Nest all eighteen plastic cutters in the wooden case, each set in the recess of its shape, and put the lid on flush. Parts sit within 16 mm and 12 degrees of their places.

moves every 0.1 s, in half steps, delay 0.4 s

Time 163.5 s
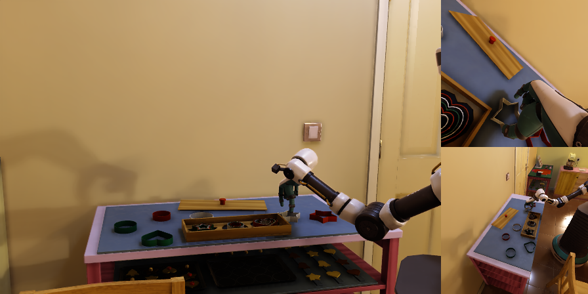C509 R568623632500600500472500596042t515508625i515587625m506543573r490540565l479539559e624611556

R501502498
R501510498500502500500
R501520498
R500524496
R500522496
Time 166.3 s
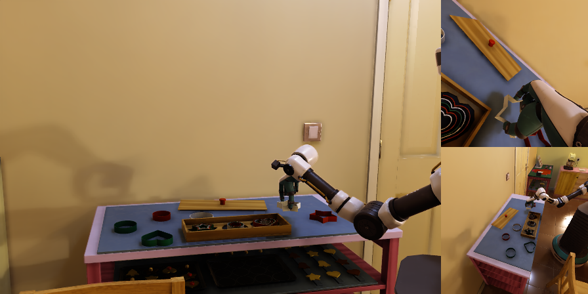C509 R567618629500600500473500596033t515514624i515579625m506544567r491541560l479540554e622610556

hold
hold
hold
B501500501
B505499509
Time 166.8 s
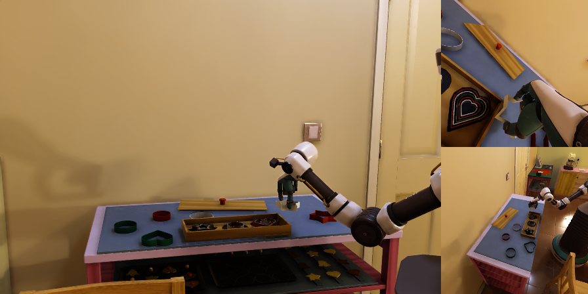C509 R564615618500600500473500596033t515514624i515579625m506544566r491541560l479540554e618613550

B514497523
B525495540
B534493553
B539492562
B542492567
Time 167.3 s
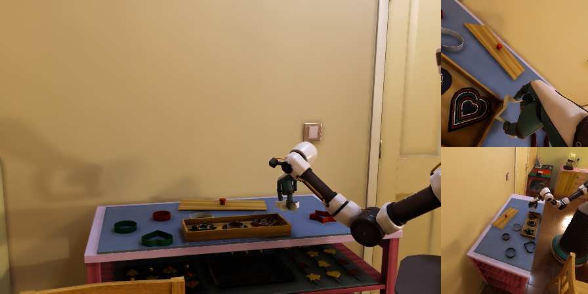C509 R563615618500600500472500596033t515514624i515579625m506544566r491541560l479540554e617613550

B541493566
R504494493500500500500 B537494560
R506492494 B530495549
B521496535
Rt499506500r499501499 B511498517
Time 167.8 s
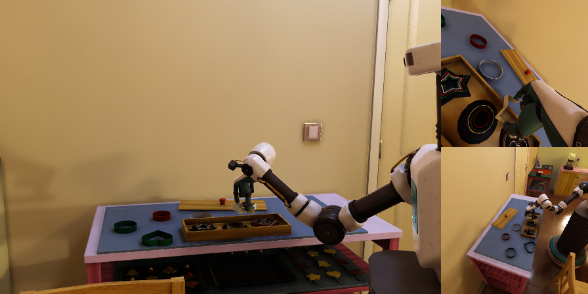C509 R519615610500600500454500589033t515514624i515579625m506544566r491541560l479540554e586613553

hold
hold
hold
hold
hold
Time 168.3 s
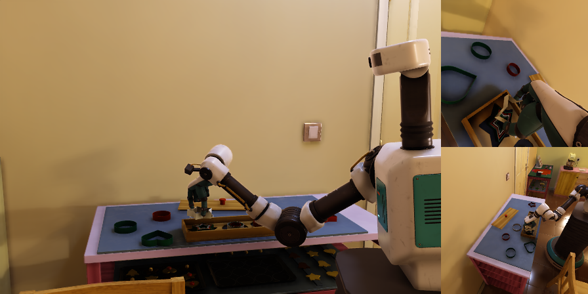C509 R485615596501600500441500581033t515514624i515579625m506544566r491541560l479540554e560613551

hold
hold
hold
hold
hold
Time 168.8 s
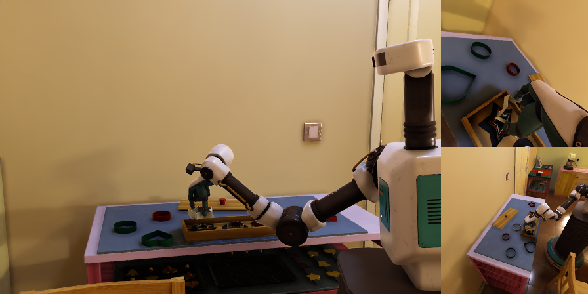C509 R486615596500600500441500581033t514514625i515579625m506544566r490542559l479540554e560613551

R508506486500510500500t501507499
R514518476500520500500
R514532476500520500500
R509536489502514501500
R505526496
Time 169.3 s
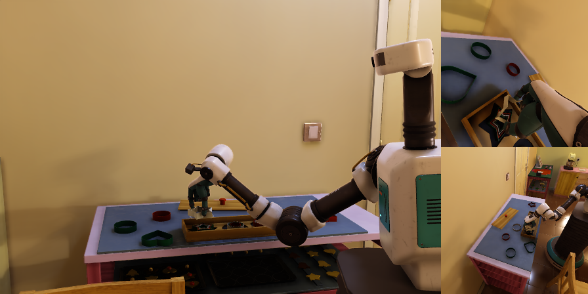C509 R486615596500600500441500581033t514514625i515579625m506544566r490542559l479540554e560613551

R503512499500502500500
R501498498
hold
hold
hold
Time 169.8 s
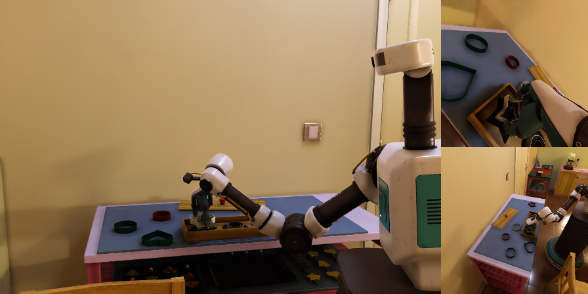C509 R488622592500600500452500587032t514514624i515579625m506544566r490542559l479540554e562617546

R500496496
R500500496
R501506498
R501508498
R503510499
R502508497
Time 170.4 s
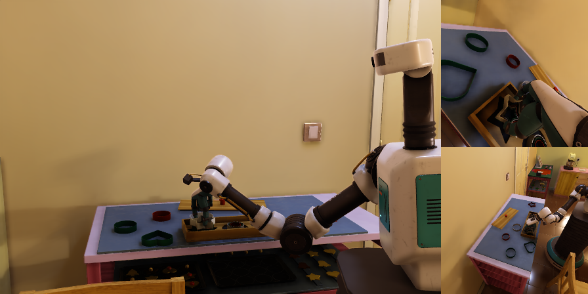C509 R487623592500600500451500587032t514514624i515579625m506544566r490542559l479540554e562617546

R502510497
R502508497
R501508498
R501508498
R501506498
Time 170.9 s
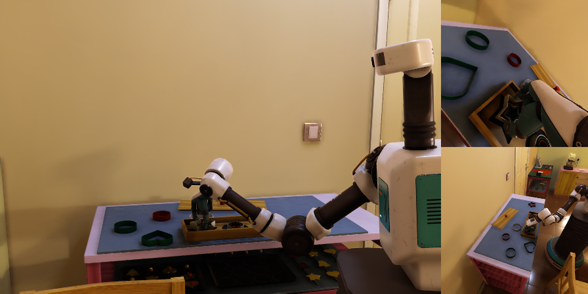C509 R487625592500600500452500587032t514514624i515579625m506544566r490542559l479540554e563619546

hold
R504498498
hold
hold
R501496498500502500500
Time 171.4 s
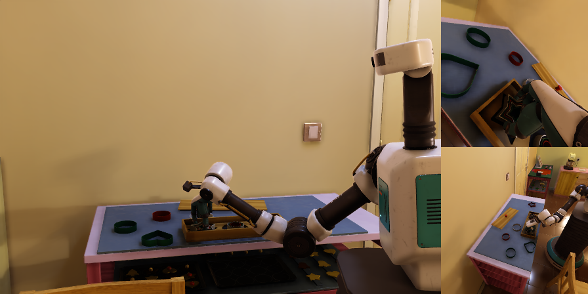C509 R487628592500600500451500587032t514514624i515579625m506544566r490542559l479540554e564620546

hold
Rt501503500i500496500
R501494498t500501500i500499500
R501492498t500498500i500502500
R501492498t500496500i500504500
R502484497t500492500i500508500m500500501r500500501l500500501
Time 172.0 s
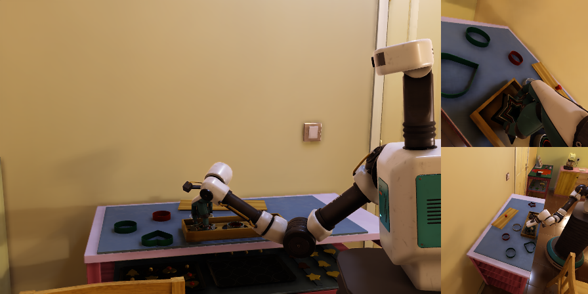C509 R488628592500600500452500588032t514514624i515579625m506544566r490542559l479540554e565620545

R502464497t500486500i500514500m500500504r500500502l500500502
R498444499500496500500m500500506r500501503
R487434502500490500500i500506500m500500505r500501503l500500502
R474442505500482500500m500500503r500500502
R453458509500470500500m500500502r500500502l500500502
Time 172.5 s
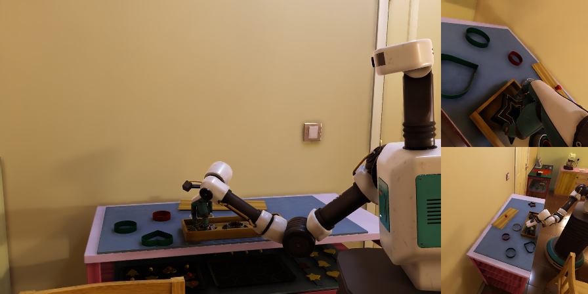C509 R487628592500600500452500588037t515511624i515582625m506544566r490542559l479540554e564619545

R442476512500464500500
R439486513502464501500r500500502
R451492508502470501500r500499501l500500501
R473496503r500499501
R493496500
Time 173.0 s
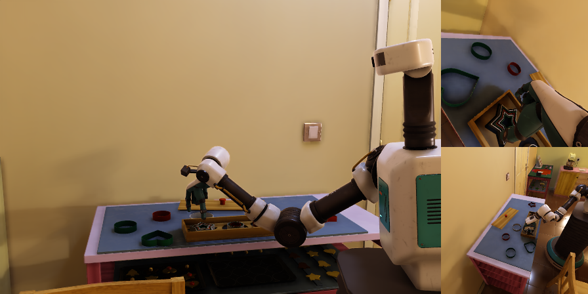C509 R484616593500600500445500583056t515498624i515595625m506543573r490542563l478540557e558611548

Rr500499501l501499501
hold
Rr500499501
hold
R501498498500498500500
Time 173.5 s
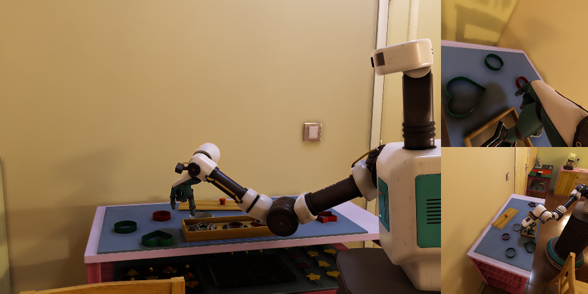C509 R472614596501600500427500569056t515498624i515595626m506543574r490541565l478540558e553605549

hold
hold
R501496498
hold
hold
hold
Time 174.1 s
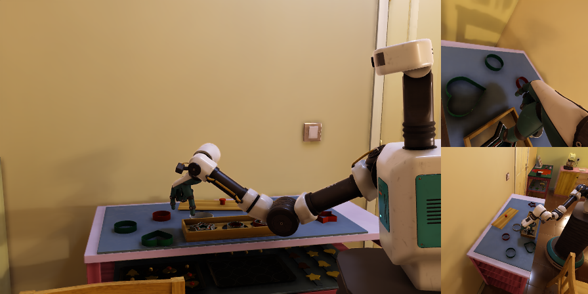C509 R472614596500600500427500568056t515498624i515595626m506543574r490540566l479539559e553605550

B503494500
B508482499
B515467499
B520455498
B523450498
B522450498
B519458499
B514469499
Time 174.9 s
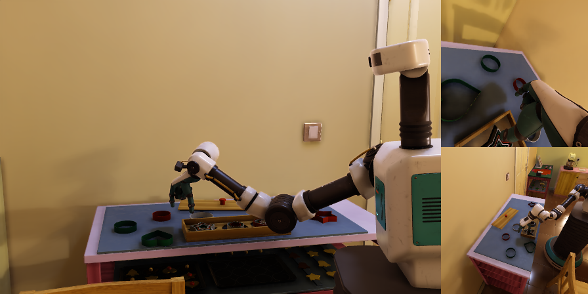C509 R470613602500600501427500568056t515498624i515595626m506543574r490540566l479539559e551604557

B507485499
hold
hold
hold
hold
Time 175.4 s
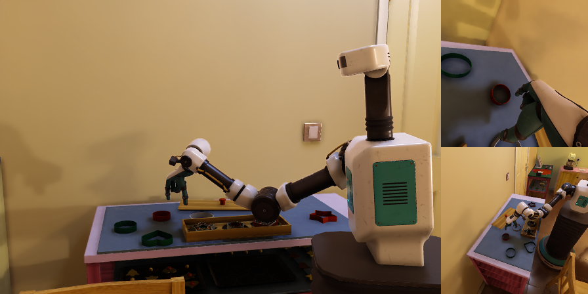C509 R463615628500600500427501569056t515498624i515595626m506543574r490540566l479539559e544605582

hold
hold
hold
hold
hold
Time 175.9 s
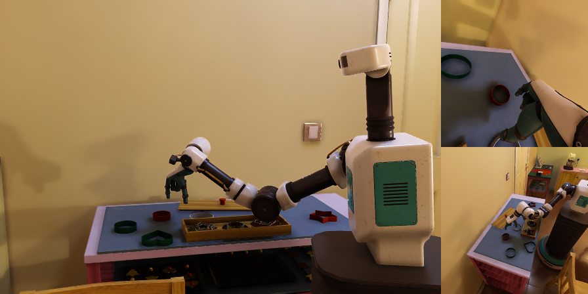C509 R463614629500600500427500569056t515498624i515595626m506543574r490540566l479539559e544605582

hold
R479498504500488500500
R457500510500474500500
R436510513500458500500
R431526515500454500500
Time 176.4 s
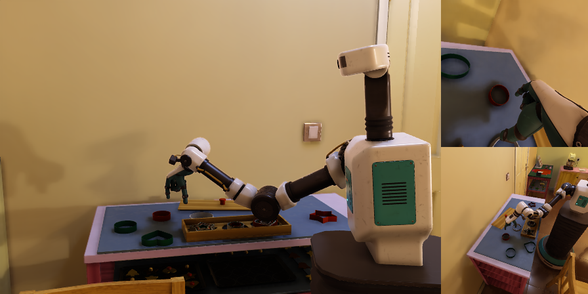C509 R463614629500600500427500569056t515498624i515595626m506543574r490540566l479539559e544605583

R450538510501464503500
R475540504501482503500
R494530499
hold
hold
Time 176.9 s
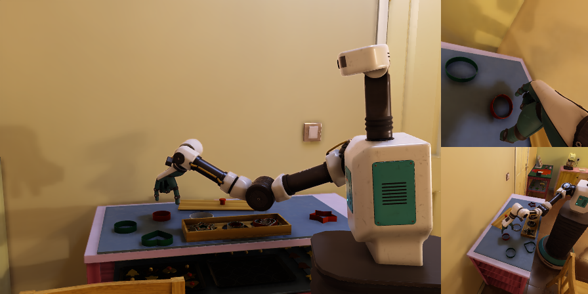C509 R452617632501600500413501550056t515498624i515595626m506543574r490540566l479539559e539595584

hold
hold
R503502499500498500500
R503510499
R503518499
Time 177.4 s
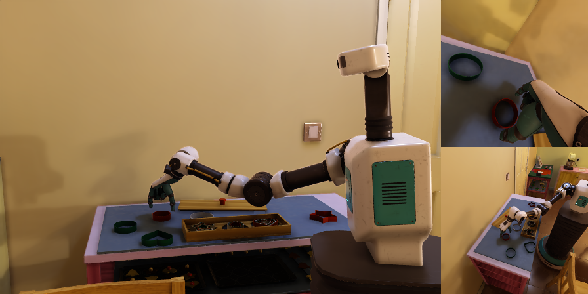C509 R449623633500600500409500543056t515498624i515595626m506543574r490540566l479539559e538593585

R502522497
R502520497
R502516497
hold
hold
